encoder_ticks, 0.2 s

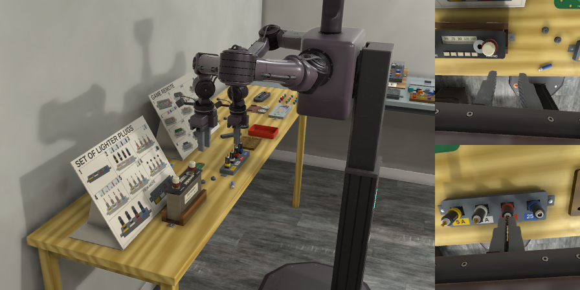R joints 90 23 -111 105 -70 -5 -10, 404 -60 895, 0 0 -100, 1 -100 0, 2. L joints 120 63 -124 122 -78 8 142, 400 279 1009, 0 0 -100, -6 -100 0, 32. Torso joints 783. Base. Camera -217 1651 1661, 35 -85 -40, -92 -39 1
3076,2312,790,3243,1251,1992,1936,2,3416,2764,641,3431,1162,2138,3663,32,783,0,0,2048

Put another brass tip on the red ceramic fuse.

3071,2311,787,3238,1256,1988,1931,0,3416,2763,641,3431,1162,2138,3664,32,783,0,0,2048
